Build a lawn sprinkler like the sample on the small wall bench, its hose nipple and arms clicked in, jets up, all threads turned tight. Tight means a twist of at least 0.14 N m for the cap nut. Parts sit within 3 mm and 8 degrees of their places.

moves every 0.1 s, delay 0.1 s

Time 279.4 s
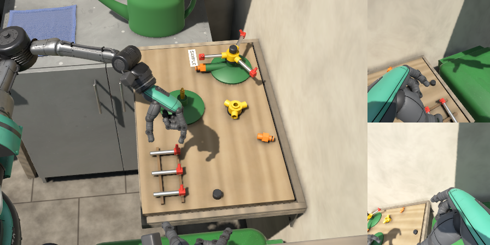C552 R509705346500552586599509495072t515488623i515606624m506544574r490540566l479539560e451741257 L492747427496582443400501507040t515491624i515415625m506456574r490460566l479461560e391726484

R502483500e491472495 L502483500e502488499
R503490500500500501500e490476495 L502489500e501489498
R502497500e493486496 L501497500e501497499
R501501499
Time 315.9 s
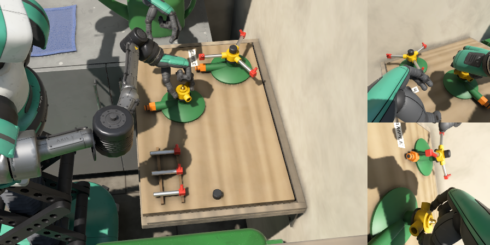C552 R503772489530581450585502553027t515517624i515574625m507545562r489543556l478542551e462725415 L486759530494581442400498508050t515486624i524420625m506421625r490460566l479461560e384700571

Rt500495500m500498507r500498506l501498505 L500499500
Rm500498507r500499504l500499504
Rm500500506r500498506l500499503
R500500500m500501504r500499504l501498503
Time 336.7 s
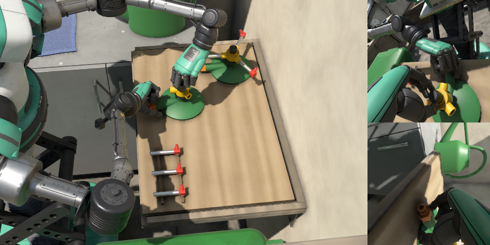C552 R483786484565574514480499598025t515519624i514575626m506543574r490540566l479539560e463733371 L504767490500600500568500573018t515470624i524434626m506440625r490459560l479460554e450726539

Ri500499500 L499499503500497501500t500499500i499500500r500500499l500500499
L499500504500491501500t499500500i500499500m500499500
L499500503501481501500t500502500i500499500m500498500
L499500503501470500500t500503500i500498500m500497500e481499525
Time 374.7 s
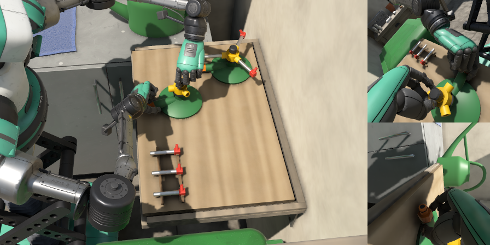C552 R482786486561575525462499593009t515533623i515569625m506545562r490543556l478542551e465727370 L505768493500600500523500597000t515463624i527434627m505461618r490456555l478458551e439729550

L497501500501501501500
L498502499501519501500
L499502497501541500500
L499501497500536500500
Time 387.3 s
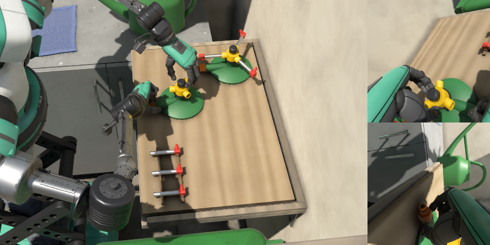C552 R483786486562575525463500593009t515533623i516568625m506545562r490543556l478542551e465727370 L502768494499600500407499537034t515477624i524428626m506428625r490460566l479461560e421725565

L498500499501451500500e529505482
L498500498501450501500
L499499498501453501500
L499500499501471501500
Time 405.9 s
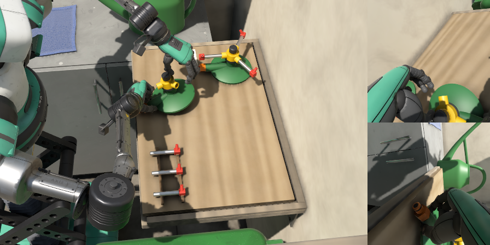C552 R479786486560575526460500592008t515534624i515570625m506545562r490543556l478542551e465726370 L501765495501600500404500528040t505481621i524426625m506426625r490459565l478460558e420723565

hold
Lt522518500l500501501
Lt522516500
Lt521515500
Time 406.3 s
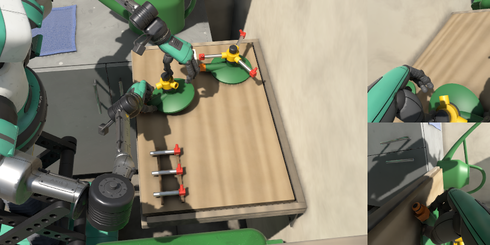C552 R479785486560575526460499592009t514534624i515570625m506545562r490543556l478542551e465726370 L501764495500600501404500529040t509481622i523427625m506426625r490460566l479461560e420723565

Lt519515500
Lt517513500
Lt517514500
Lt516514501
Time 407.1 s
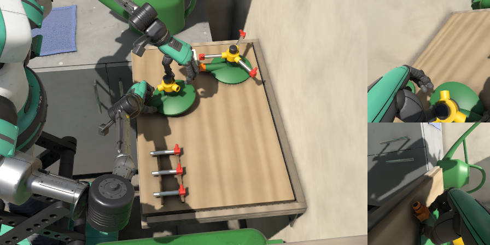C552 R479786486560575526461499592009t516533624i515569625m506545562r490543556l478542551e465726370 L500765494500600500404500528033t513474621i523427625m506426625r490460566l478461560e420723565

L498503499t504501502i500505499m500505499r500499498l500499498
L502498501499499500500t503509503i500499500m500499500r500499500l501500500
L506494503499499500500t504511504
L508491505t504514503m500497501r500500501l500500501
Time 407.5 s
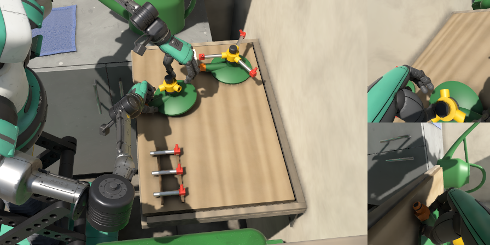C552 R481786486561575526461500592009t516533624i515569625m506545562r490543556l478542551e465726370 L501765495500600500404500528031t513473623i523428625m506427625r490459565l479461559e420723565

L508490504t505512502
L507489503500498499500t501503500
L503488500500492499500t499497500
L499489497500484500500t498495499
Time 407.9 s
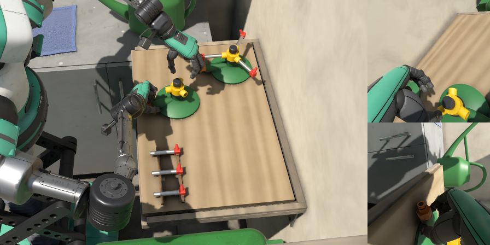C552 R482786486561575525462500592009t517533624i515569625m506545562r490543556l478542551e465727370 L504761497500600499403500525045t517485625i523426625m506425625r490459566l478461560e421722565

L493492493500470501500
L489496492500458501500
L486500493500450501500e533500477
L485503495500450500500e534501474
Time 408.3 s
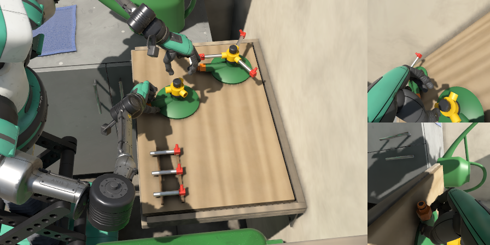C552 R482786486561575525462500593009t517533624i515569625m506545562r490543556l478542551e465727370 L502758494500600499401499485040t515481624i523426625m506425625r490459566l478461560e428723561

L490502497501468500500
L496501499501488500500
hold
hold
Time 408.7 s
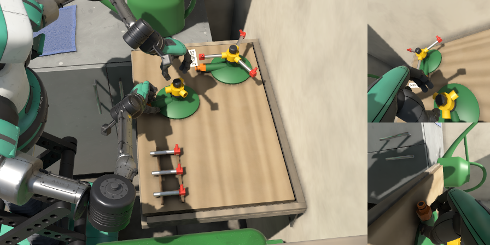C552 R482786486561575525462500592009t517533624i515569625m506545562r490543556l478542551e465727370 L498758493501600499419500441040t515481624i523426625m506425625r490459566l478461560e437723554

L500500500
hold
hold
L500501500
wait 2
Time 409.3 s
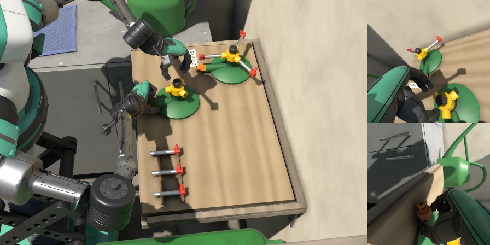C552 R482786486561575525462500593009t517533624i515569625m506545562r490543556l478542551e465727370 L498759493501600499419500441040t515481624i523426625m506425625r490459566l478461560e437723554

Rt499519493
hold
L500503499500500501500m500501500
L502508497501501501500t500490499i500504500m500505499r500500499l501500499
L502512496t500499500i500501500m500502500r500501500l501500500
L501514498t500492499i500504500m500505499r500500499l500500499
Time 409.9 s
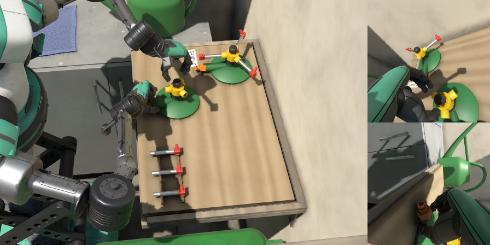C552 R482786486561575525462500593009t517533624i515569625m506545562r490543556l478542551e465727370 L498760493500600500419499442037t515479624i523427625m506427625r490459566l479461560e438724553

L500514500t500503500i500499500m500499500r500500501l500500501
L500511501l500500501
L499507500l500500501
L499505500t500502501
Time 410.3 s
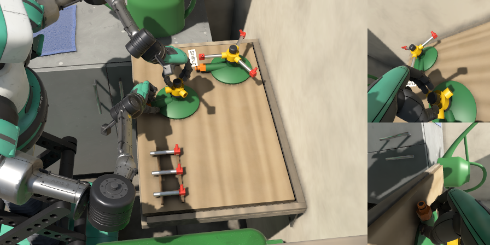C552 R482786486561575525462500593009t517533624i515569625m506545562r490543556l478542551e465727370 L499766492499600500419500442034t515477624i523428625m506428625r490460566l479461560e438726553

Ll500500499
hold
hold
L500500500
hold
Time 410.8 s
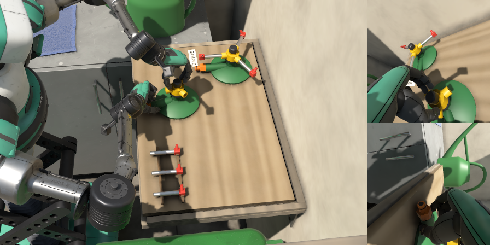C552 R482786486561575525462500593009t517533624i515569625m506545562r490543556l478542551e465727370 L498767492500600500419500442036t515479625i523427625m506428625r490460567l478461559e438727553

L500500500500501500500t500494500i500504501m500504501
hold
L500500500500501500500t500494500i500505500m500505500
Lt500495500i500507500m500506500
Rt498519493i504480494 L500499500500501500500t500495500i500506500m500506500
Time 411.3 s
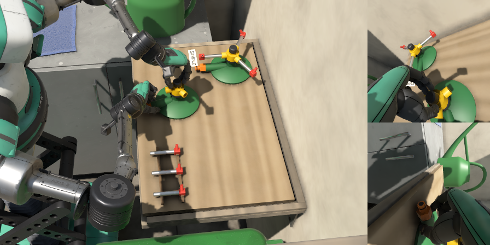C552 R482786486561575525462500593009t517533624i515569625m506545562r490543556l478542551e465727370 L499768492500600500418500443027t515473625i523431626m506432626r490460567l478461559e437727553

Lt500495500i500506500m500506500
L500500500500501500500t500492498i499505499m500504498r500500499
Lt502476491i498512496m500511495r500500497l501500498
L499500499500501500500t504463482i497518492m499517491
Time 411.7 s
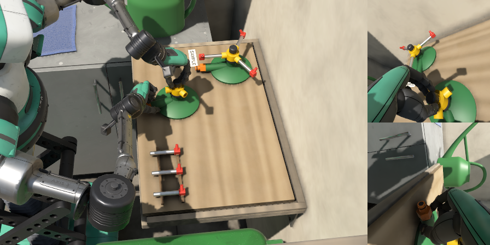C552 R482786486561575525462500593009t516533624i516569625m506545562r490543556l478542551e465727370 L499767492500600500417500444020t515471625i524436626m506436626r490460566l478461559e437726553

Lt505460479i497520491m499519490r500500497l501500497
L500499500t504460480i497522492m499521490r500500497
Lt504461480i497522491r500500497l500500498
Lr500500497l500500498
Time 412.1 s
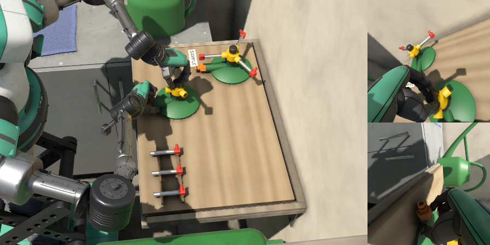C552 R482786486561575525462500593009t516533624i516569625m506545562r490543556l478542551e465727370 L499768492500600500417500445017t516468624i524436625m506436625r490460563l479461556e437727553

Lr500500497l500499498
hold
Lr500499497l500499498
hold
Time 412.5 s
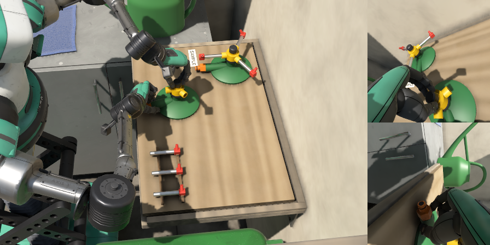C552 R482786486561575525462500593009t516533624i516569625m506545562r490543556l478542551e465727370 L499768492500600500417500444017t516468624i524437625m506437625r490460559l479460554e437727553

L499498501
Lr499499499l500499498
hold
hold
L500498499500518499500r500499499
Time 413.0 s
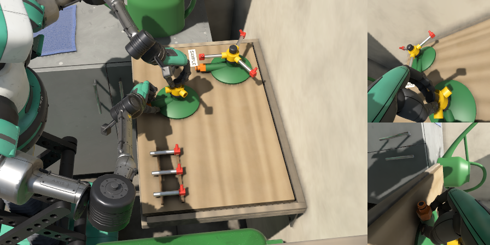C552 R482786486561575525462500593009t516533624i516569625m506545562r490543556l478542551e465727370 L499768492500600500417500444017t516468624i524436625m506437625r490458557l478459551e437727554

L500497499500533499500
L499497500500525499500e480493516
Lt498460480m499518491r500499500
hold
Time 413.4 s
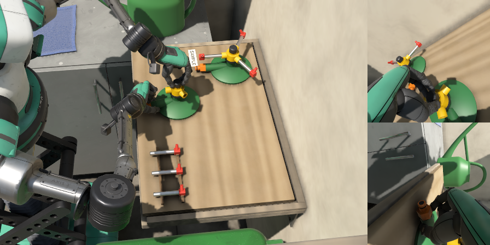C552 R482786486561575525462500593009t516533624i516569625m506545562r490543556l478542551e465727370 L499768492500600500405500470016t521468624i523436625m506438625r490458556l478458551e430725559

hold
L500498500500515500500t496461479i497523491
L500498501500527500500
L499498502500520500500t494461479
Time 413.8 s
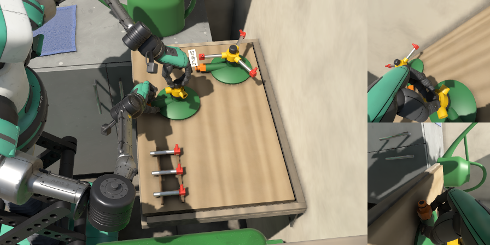C552 R482786486561575525462500593009t516533624i516569625m506545562r490543556l478542551e465727370 L499767492500600500402500481016t522468624i523436625m504439625r490457556l478458551e428724560

hold
Lt490462480
L500498500500501500500
L500498501500502500500t489462480
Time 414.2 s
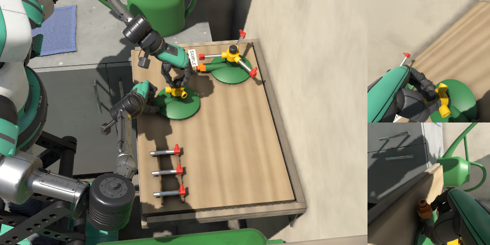C552 R482786486561575525462500593009t516534624i516569625m506545562r490543556l478542551e465727371 L499767492500600500400500498015t524467624i522435626m504440625r490457556l478458551e425724562

L500499501500508500500
L500499501500513500500t487462480
Rt500518494 L499499501500510500500
L499498500499505500500
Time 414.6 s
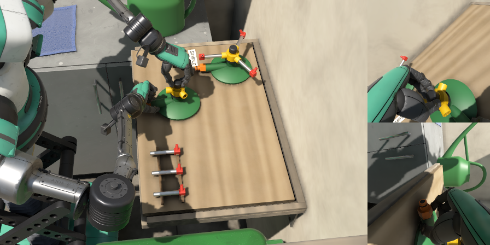C552 R482786486561575525462500593008t516534624i516570625m506545562r490543556l478542551e465727371 L499767492500600500400500507015t520467624i522434626m504441624r490457556l478458551e423724563

Lt490463480i498526489m501515492
L500498501
L500498501500502501500
L500498500501507501500t496464481i499527489
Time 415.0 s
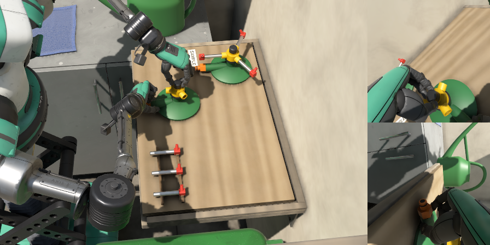C552 R482786486561575525462500593008t517534624i516570625m506545562r490543556l478542551e465727371 L499768492501600499401501511014t514466623i521433626m504440625r490457556l478458551e422724564

L498500499501512501500t516478489i499517493m500511494
L497501498500510501500t515483492i500508498
Lt515483492i499507498m501516492
L497502498500501501500t513482491i499509497m502518491
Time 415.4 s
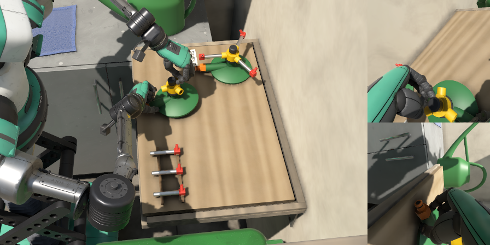C552 R481786486561575525462500592008t516534624i516569625m506545562r490543556l478542551e465727370 L500767492500600500403500523000t505447616i521451621m503442624r490457556l478458551e421723565

Lt512482490i498511496m500520490
Lt510481489i498511495
R500500500500500500500 L499500500500500500500i497511495m495522489
R500500500 L499500500t510481489
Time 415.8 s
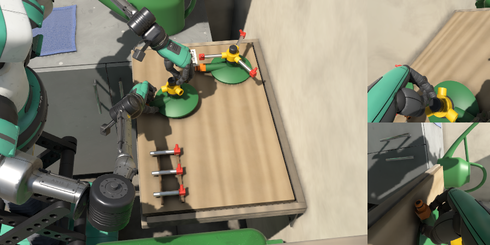C552 R481786486561575525462500592008t516534624i516569625m506545562r490543556l478542551e465727370 L500766492500600500403500523000t509445616i523453622m508441626r490457556l478458551e421723564

Lt510481488i499510495
Lt511481487
hold
Rt501512496i501486496 L499500499t512482487i502508496m499520489
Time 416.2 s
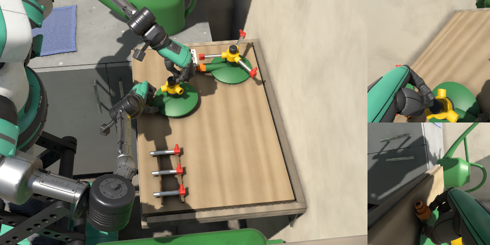C552 R481786486561575525462500592009t515534624i516569625m506545562r490543556l478542551e465727370 L500766493501600500403501523000t507446617i518455621m506442626r490457556l478458551e421723564

Rt500503499i500497499 L502500499t510492494i503503499m499514493r500501502l500500502
Rt500499500i500501500 L505499500t508509503i504495503m500505499r500502507l501501503
Rt500499500i500502500 L507497500t506518506i503488505m500500501r500502508l500501505
Rt500498500i500502500 L507495500t505517506i503489504m500499501l500501504
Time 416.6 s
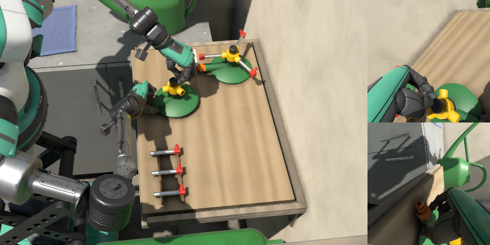C552 R481786486561575525462500592011t516532624i516571625m506545562r490543556l478542551e465727370 L502766493501600500403501523000t512450617i523451623m506443626r490459561l479459553e422723564

Rt500498500i501502500 L505491501i501494502m500498501r500501503
Rt500490500i500507500m500499503r500499502l500499501 L502488501t501509504i500498501m500499500r500500502l500500502
Rt500488500i500509500m500499506r501496504l501498505 L498485500i499500500
Ri499505500r500499505l500499503 L494485499t500500501m500501499r500500501l500500502
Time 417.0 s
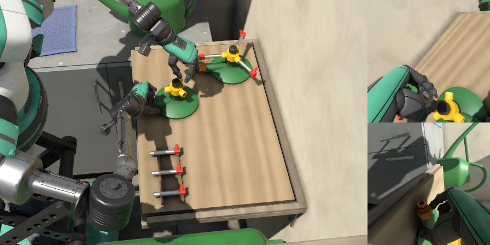C552 R481786486561575525462500592020t515526624i516576625m506545564r490542557l478541552e465727370 L504762493500600500403500523008t515465623i525443626m506442627r490460565l478460557e424723563

Ri499500500m500500506r500499503l501499505 L492489499t500498500
Ri499497500m500500505r500501504l501499504 L493493499
Ri499496500m500499505r500500504 L496497500t500498500l501501501
Rt500499500l500499502 Li500500499m501501499l501501501
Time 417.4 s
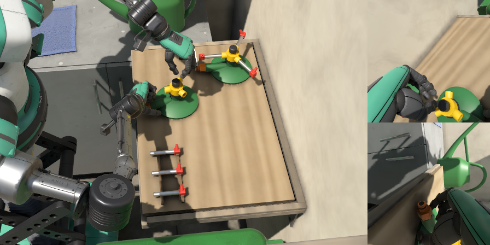C552 R481786486561575525462500592027t515519624i515578625m506544572r490541562l479539558e465727370 L501758493501600500403501523006t515464624i524443626m506442626r490460566l478460558e423721564

Rr500500502
Rl500500501
Rr500499501
Rr500499501
Lt500502501i500496502m499501499
Lt499514503i499482504m499509490
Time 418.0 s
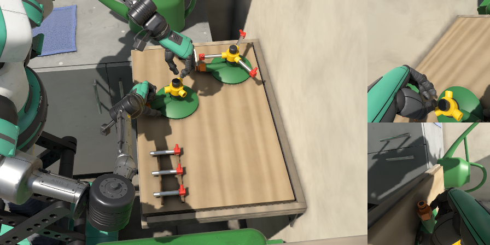C552 R481786486561575525462500592026t515518624i515576625m506543574r490540566l478539559e465727370 L501758493500600500403500523005t515463624i524443625m507444625r490460566l479461559e423721564

Lt499532502i497467502m499516472
Lt500542499i494460498m500513462
Lt501535496i495469495m501504465
Li494484496
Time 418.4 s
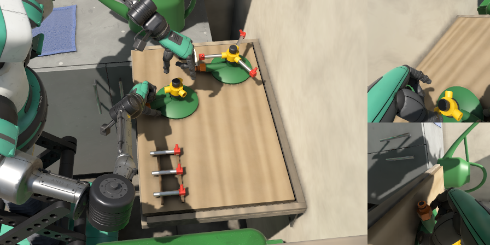C552 R481786486561575525462500592026t515518624i515576625m506543574r490540566l478539559e465727370 L501758493500600500403500523053t515500626i520404627m506460590r490460566l479461559e423721564

hold
Lm500498496
hold
Lm500499498
hold
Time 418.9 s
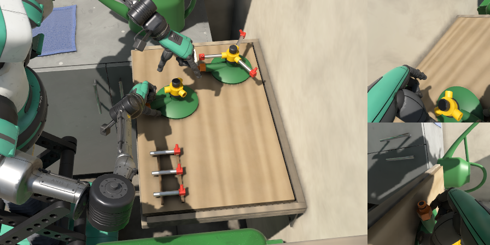C552 R481786486561575525462500592026t515518624i515576625m506543574r490540566l478539559e465727370 L501758493500600500403500523072t515512623i515395624m506457575r490460566l479461559e423721564

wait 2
R497490499t500498500i500501500 L498499504495496501500t500491502i500509502
R494481496 L495499508489492502500t500490502i500510502
R495475489499503502500 L492501512483488503500i500509501
R501475481499506503500 L490505515478485503500t500495500i500505500
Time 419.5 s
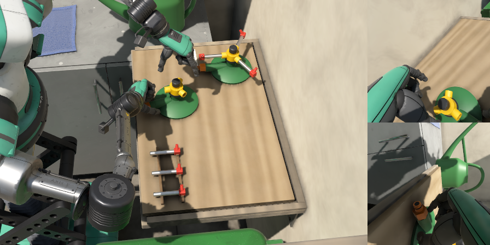C552 R480782485561575526462500592028t515517624i515576625m506543574r490540566l478539559e465724369 L500758494499600493401500517061t516506624i515402625m506457575r490460566l479461559e419721566

R508481470499507504500 L490507516475483501500i500504500
R514489460498508505500 L490508516474482500500t499497500i499504500
R517493455498509506500 L489509516474481498500t499496500i499504500
R518495455498509505500e482486466 L488510516475481496500t500496500i500504500
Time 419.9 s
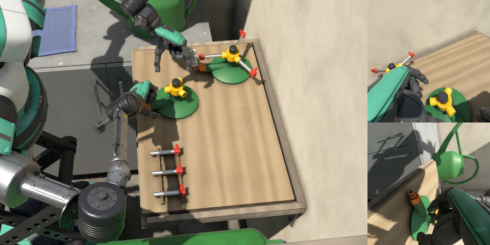C552 R483774472559579518471500596028t515517624i515576625m506543574r490540566l478539559e461718359 L496760500503591458400500492053t515500625i515408626m506457575r490460566l479461559e403720571

R517496457499508505500e481486469 L488510516475481494500t500497500i500504500
R516497460499507505500 L489510515476482493500t500497500i500504500
R513500468499506504500 L490510511480485493500t500496500i500504500
R511503475499505503500 L492508508484488494500i500504500e481502499
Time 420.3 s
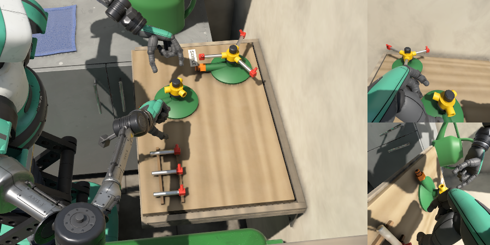C552 R490773453554584510483499599028t515516624i515576625m506543574r490540566l478539559e453712345 L492764506526569433407500464046t515496625i515414626m506457575r490460566l479461559e385714573

R510506482499503502500 L494508506487490495500t500497500i500504500
R508511489499502501500 L496509505490493495500t500497500i500504500
R505510495 L497507503493496496500t500497500i500505500
L498504501t500497500i500505500
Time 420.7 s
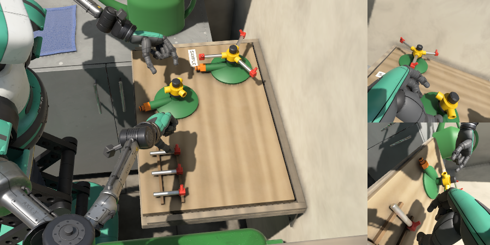C552 R494776445552585507488500599028t515516624i515576625m506543574r490540566l478539559e450713340 L490767508541552425413499451040t515492625i515419626m506457575r490460566l479461559e378716572

R500501500 L499501500499499500500t500497500i500505500
R500500500 L500500500t500496500i500506500
Lt500496500i500506500
Lt500496500i500506500
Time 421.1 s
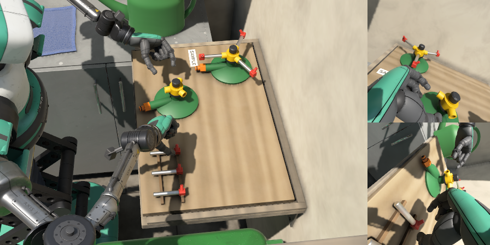C552 R495777445552585506488500599028t515516624i515576625m506543574r490540566l478539559e450714340 L489768508543549424414499450033t515488625i515425626m506457575r490460566l479461559e378717572

Lt500496500i500506500
L500501500t500495500i500506500
Lt500495500i500506500
Lt500495500i500506500
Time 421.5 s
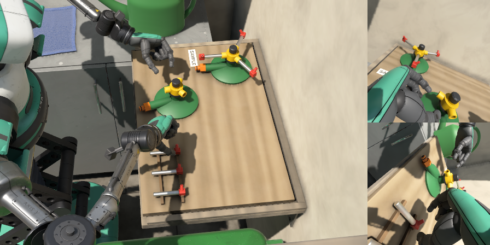C552 R495777445552585506488500599028t515516624i515576625m506543574r490540566l478539559e450714340 L489768508543549425414499450024t515483625i515432626m506457574r490460566l479461559e378717572

Lt500495500i500506500
Lt500494500i501507500
Lt500494500i501507500
Lt500494500
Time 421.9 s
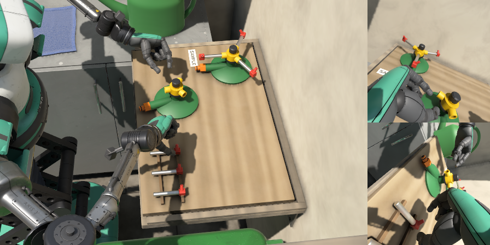C552 R495777445552585506488500599028t515516624i515576625m506543574r490540566l478539559e450714340 L489768508543549425414499450014t515477625i515440626m506457574r490460566l479461559e378717572

Lt500494500
Lt500494500
Lt500494500
R500502500t500504500i500497500 Lt500494500
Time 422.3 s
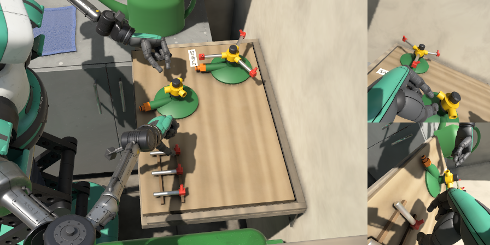C552 R495777445552585506488500599028t515516624i515576625m506543574r490540566l478539559e450714340 L489768508543549425414499450004t515470625i516444626m506457574r490460566l479461559e378717572

R501507500t500505500i500496500 Lt500498499i500501499
R502511499e501503502 Lt500496500i500499500
R503514499501501500500t500504500i500496500e501504502 Li500499500
R504513499t500503500
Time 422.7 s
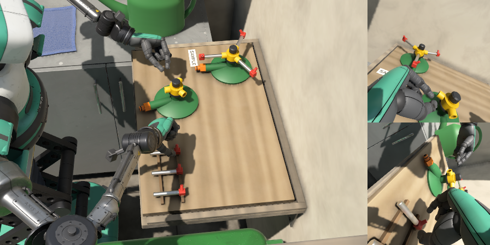C552 R495780444552585506488500599023t515521624i515573625m506543574r490540566l478539559e450715341 L489768508543549425414499450000t515465624i516445625m506457575r490460566l479461559e378717572

R503512498t500503500i500497500
R502507499t500503500i500496500
Rt500503500
Rt500503500i500497500
